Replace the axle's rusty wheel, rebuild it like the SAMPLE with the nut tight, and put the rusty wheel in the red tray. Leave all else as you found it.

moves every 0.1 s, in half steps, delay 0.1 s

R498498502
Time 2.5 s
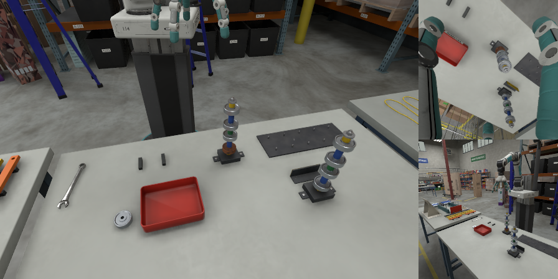C543 R491536385500600500600500495158t500410647i585472647m553573647r447573647l415472647e446447473

Ri502499499l498499499
Ri510497495l490497495
Ri519494489l481494489
Ri519494489l481494489
Ri516495489l484495489
Ri512496490l488496490
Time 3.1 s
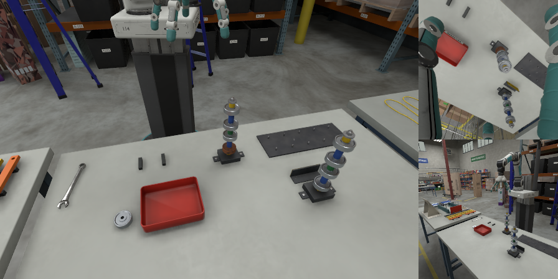C543 R491536385500600500600500495158t500410647i603466637m553573647r447573647l397466637e446447473

hold
hold
hold
R497498504 B504503500
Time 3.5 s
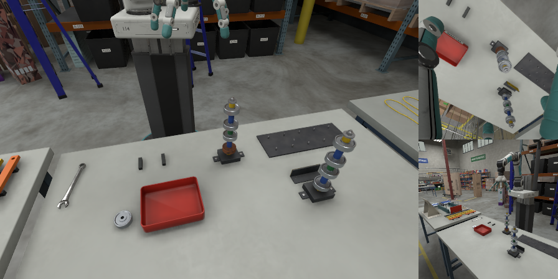C543 R491536385500600500600500495158t500410647i612463629m553573647r447573647l388463629e446447473

B513512500
B525523500
B534530500
B537533500
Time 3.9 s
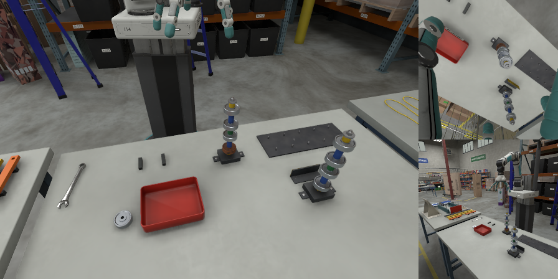C543 R496536379500600500600500495158t500410647i613463629m553573647r447573647l387463629e454447464

B533530500
B525522500
B512511500
hold
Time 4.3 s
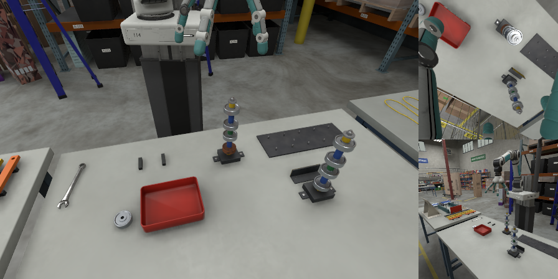C543 R509537363500600501600501495158t500410647i613463629m553573647r447573647l387463629e463447453

hold
hold
hold
hold
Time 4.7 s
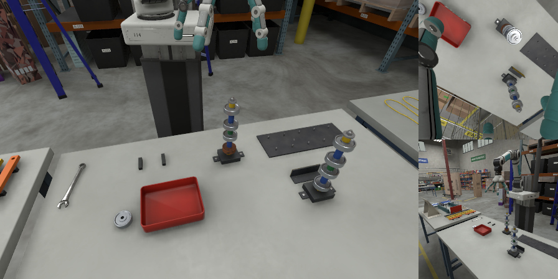C543 R507536365500600500600500495158t500410647i613463629m553573647r447573647l387463629e463447453

hold
hold
hold
hold
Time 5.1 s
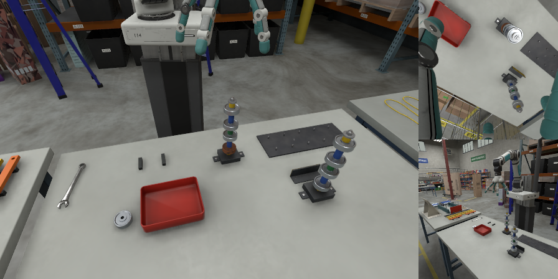C543 R508536365500600500600500495158t500410647i613463629m553573647r447573647l387463629e463447452

R488506502500498500500t500501500
R475516504500496500500t500504500m498497500r502497500
R453532504500492500500t500508500m496494500r504494500
R434548506500488500500t500510500m494492500r506492500
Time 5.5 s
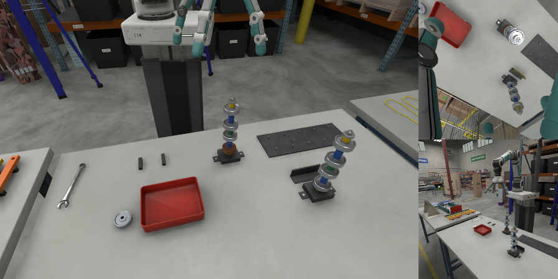C543 R504539365500600500600500497158t500413647i613463629m552571647r448571647l387463629e461446453

R422558508500486500500t500510500m494491500r506491500
R418560507498486500500t500508500m494491500r506491500
R418562507498486500500t500506500m494491500r506491500
R418562509500484500500t500505500m493491500r507491500
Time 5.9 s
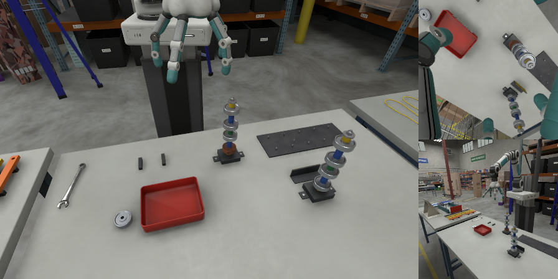C543 R488552365500600500600500508134t500425647i613463629m544560647r456560647l387463629e457446453

R418564509500484500500t500505500m493491500r507491500
R416564507500486502500t500506500m493491500r507491500
R416562507500486502500t500507500m493491500r507491500
R416562507500484500500t500508500m493491500r507491500
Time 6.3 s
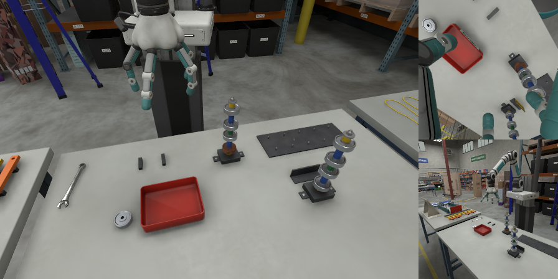C543 R470567367500600500598500519112t500431647i613463629m536550647r464550647l387463629e453447449

R416562509498484500500t500509500m493491500r507491500
R418562509498486502500t500509500m493490500r507490500
R418562507500486502500t500509500m493490497r507490497
R418562505500486500500t500508500m493490493r507490493
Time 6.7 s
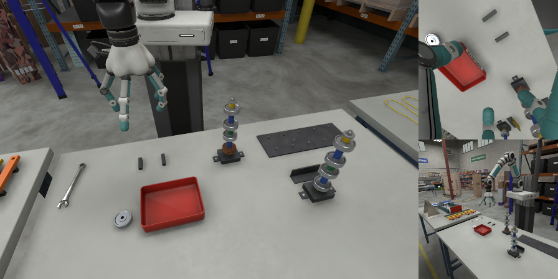C543 R452581368500600500595500531088t500442647i613463629m528539647r471539647l387463629e447450442

R416564507500486500500t500509499m493490489r507490489
R416562509500484502500t500510499m494491488r506491488
R416562509498484502500t500511496m494492492r506492492
R418562507498486500500t500512493r503497496
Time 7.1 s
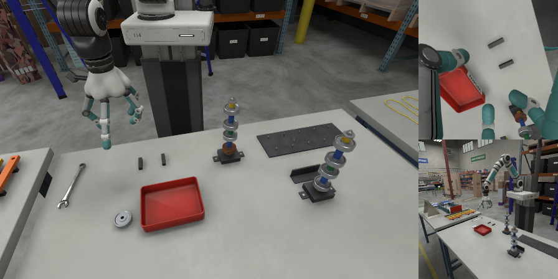C543 R433595369500600501591500542060t500453646i613463629m520527635r480527635l387463629e439456434

R418562507500486500500t500511491r502497499
R418564507500486502500t500510489m498497499r503496499
R418564507500486502500t500510493
R418562507498484502500t500508497r501498499
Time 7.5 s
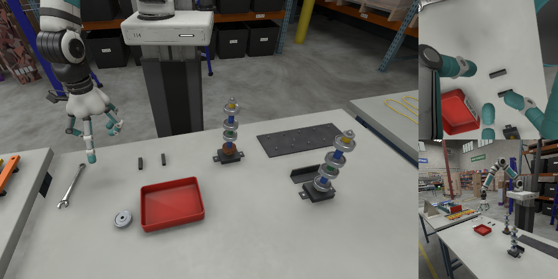C543 R416610370500600501586499551044t500467635i613463629m517523633r484523633l387463629e429465426

R418562507498484502500t500505499i499501502m495493496r504494496l501500502
R418562507500486500500t500497500i500500501m499499500r500499500l500500501
R422558506500486500500t500499499r500500501
R430552505500488502500t500502499
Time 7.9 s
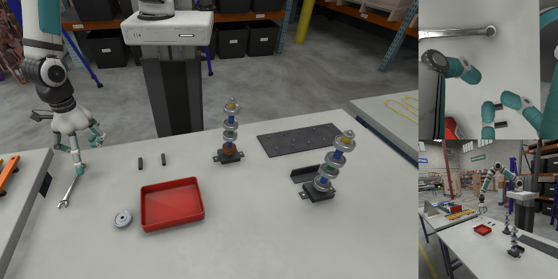C543 R397624371501600501579499561035t500471633i613463629m514519631r486519631l387463629e417476420

R450538506498492502500
R471522503498494502500
R488508502t500501500i501500499l499500499
R496502501
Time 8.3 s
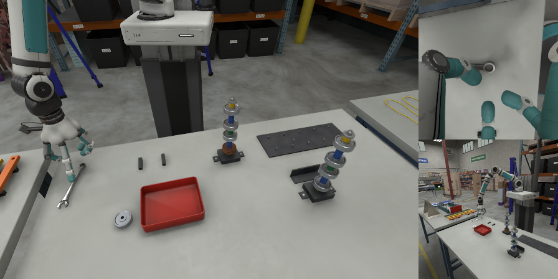C543 R388631372500600500575500566035t500474632i612464630m515521632r485520632l388463630e412481419

R500498502
hold
Ri502499498
hold
Rl498499498
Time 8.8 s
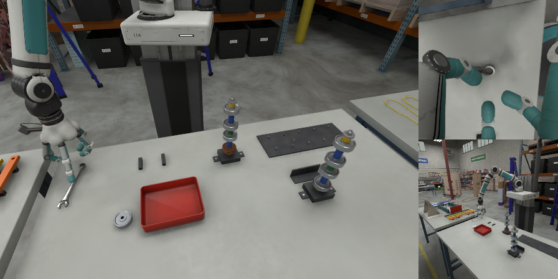C543 R388631372500600500575500566035t500474633i612464630m515521632r485520632l389464631e412481419

R502496502i501500499
hold
Rl499500499
hold
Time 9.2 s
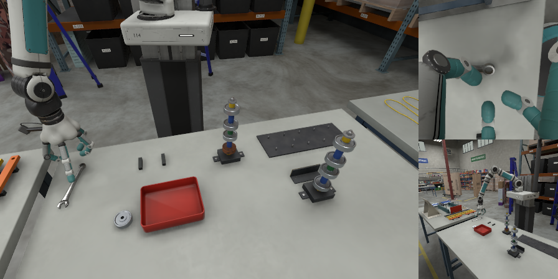C543 R388631372500600500575500566035t500474633i612464631m515521632r485520632l387463629e412481419

Ri502499498
R500506502
R500520502i502499498
R500538502i500500499l498499498
R500556502
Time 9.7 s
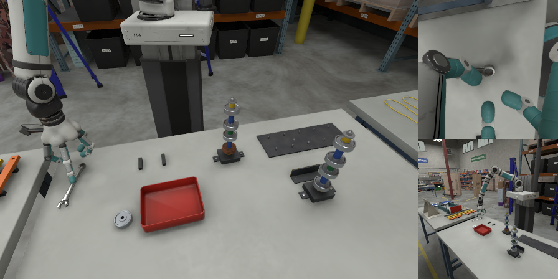C543 R388634372500600500575500566035t500474633i613463629m515521632r485520632l389464631e411484417

R499554504
R500538502500500500500l499500499
R500522502i501500500
R500514502i500500501
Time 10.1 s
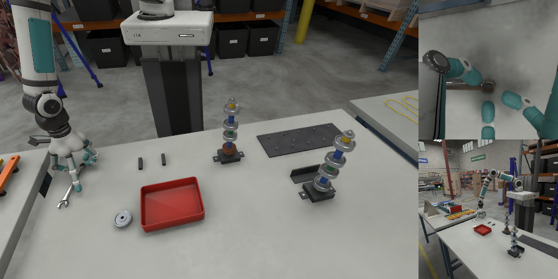C543 R388645372500600500575500566035t500474633i612464629m515521632r485520632l387463629e409492414

R500510502i500500501
hold
R502502502l498499498
hold
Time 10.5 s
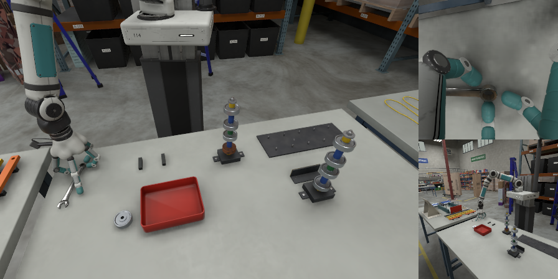C543 R388646372500600500575500566035t500474632i612464630m515521632r485520632l389464631e409493414

Rm501501501r499501501
Rt500503501m498498501r502498501
R502500502t500504501m498497501r502497501
R502498502t500504501
Rt500504500m497496500r503496500
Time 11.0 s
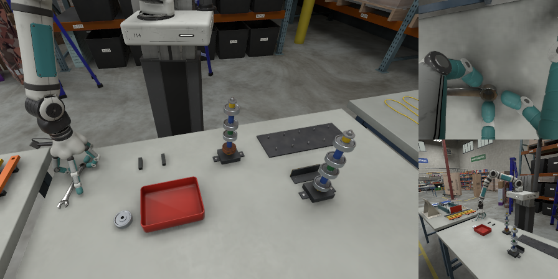C543 R388646372500600500575500566030t500477633i612464630m514519633r487519633l387463629e409493414

Rt500504500m497496500r503496500
Rt500505500m497496500r503496500
Rt500504500m497496500r503496500
Rt500505500m497496500r503496500
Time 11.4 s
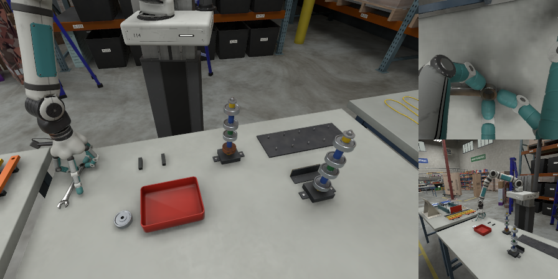C543 R388646372500600500575500566020t500482633i612464630m511515633r490515633l387463629e409492414

R500500502t500500499m500499500r500499500
Rt500507494i499500500m496495495r504495495l502501502
Rt500513488i497501503m492490489r508490489l505502504
Rt500518484i494502505m490486486r510486486l507502506
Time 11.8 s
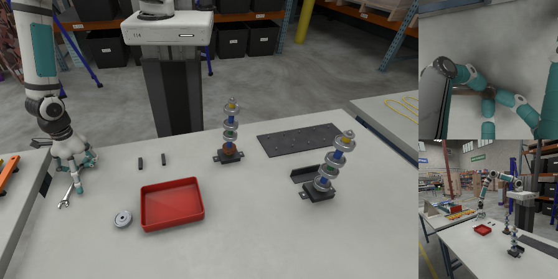C543 R388646372500600500575500566016t500484632i610464631m510513632r491513632l388463630e409493414

Rt500517486i494502505l506502505
Ri502499498r509487488l498499497
Ri505498495l497499496
Ri506498494
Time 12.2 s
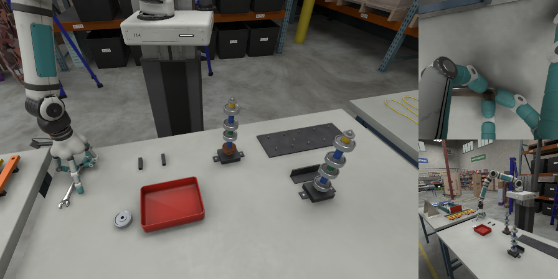C543 R388646372500600500575500566015t500485631i608465633m510513632r491513631l391465632e409493414

Ri503499497l500500499
Ri500500501l499500500
Ri497501503l499500499
hold
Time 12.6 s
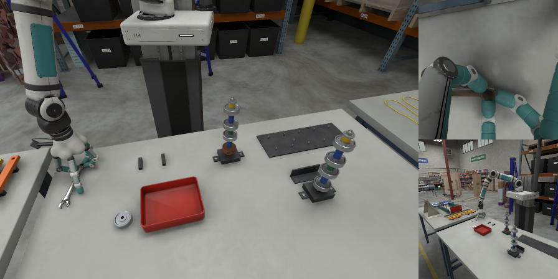C543 R388646372500600500575500566015t500485631i613463629m510513632r491513631l389464630e409493414

hold
hold
hold
R500484502
R500470502
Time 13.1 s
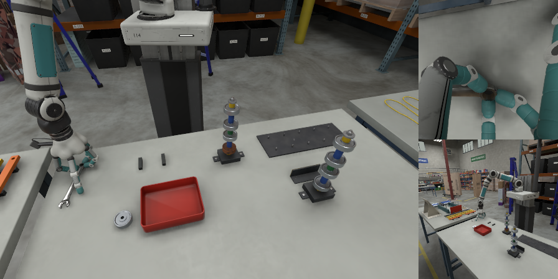C543 R388646372500600500575500566015t500485631i608465633m510513632r491513631l390465631e409492414

R500466502500506498500
R500466500500516498500
R502466500500528500500
R508462501498538500500
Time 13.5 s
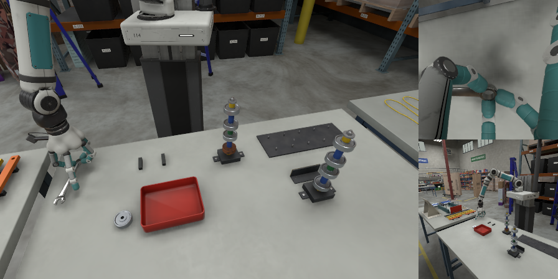C543 R388639372501600501580499559015t500485631i607465634m510513632r491513631l390465631e410486416

R522462500498550500500
R537462498500562500500
R549460496500570500500
R558460495500574500500
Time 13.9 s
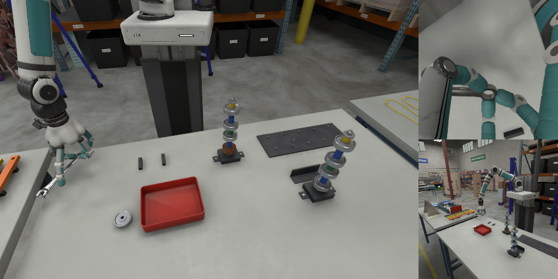C543 R393631372500600500598500522015t500485631i607465634m510513632r491513631l390465631e416479418

R559460495500574500500
R559460495500576500500
R558460495500576500500
R558460495500576500500
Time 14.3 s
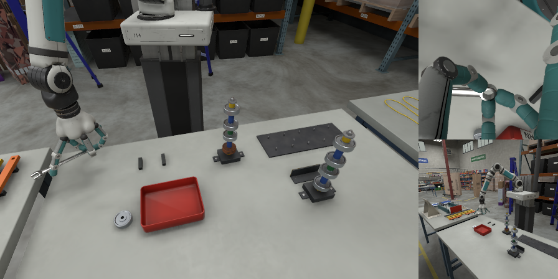C543 R406622370500600500594500466015t500485631i607465634m510513632r491513631l390465631e425471421

R558460495498576500500
R558460495500576500500
R558460495500576500500
R558462495500576500500
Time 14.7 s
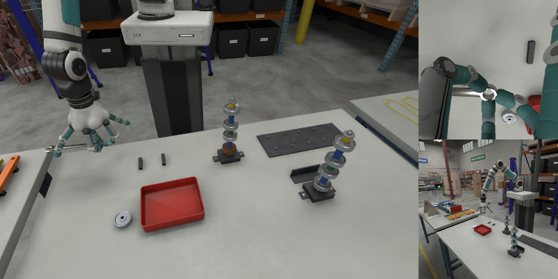C543 R419614369499600500560500420015t500485631i607465634m510513632r491513631l390465631e433465424

R557462497500576500500
R557460497500576500500
R558458495500576500500
R558460495500576500500
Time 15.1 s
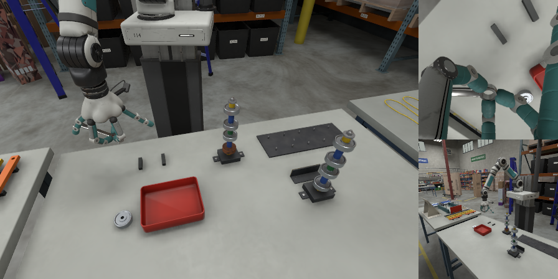C543 R432606367498600500507500400015t500485631i607465634m510513632r491513631l390465631e440460428

R556462495500576500500
R556460495502576498500
R558460495502576498500
R558460495500576500500
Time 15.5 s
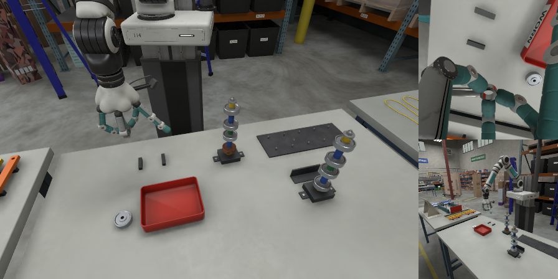C543 R445597366499600502451501413015t500485631i607465634m510513632r491513631l390465631e447457432

R555460497500576500500
R555460497500576500500
R556460495500576498500
R556460495500576498500
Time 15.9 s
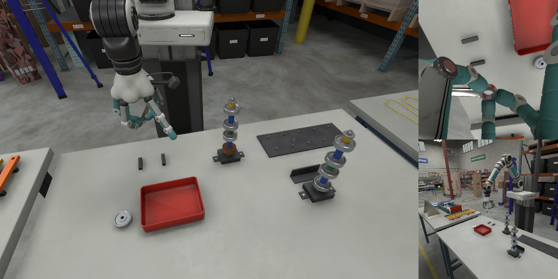C543 R458589365499600502412500453015t500485631i607465634m510513632r491513631l390465631e451454436

R555460497500576498500
R555462497502574498500
R549464496502568498500
R543468497500558500500
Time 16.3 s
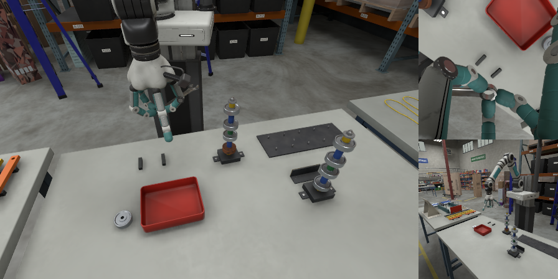C543 R471581363501600502400501508015t500485631i608465634m510513632r491513631l390465631e455453439

R535474500500548500500
R526478500500538498500
R516484499500524498500
R508490501500514498500
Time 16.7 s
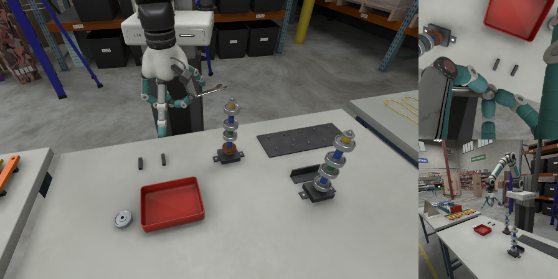C543 R478576363502600502408501540015t500485631i608465634m510513632r491513631l390465631e457452441

R502496502
R500498502500502500500
R498498502
hold
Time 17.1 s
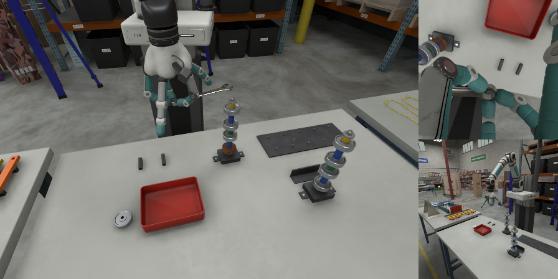C543 R479575362502600502410501544015t500485631i608465634m510513632r491513631l390465631e457452441

hold
hold
R495498503
hold
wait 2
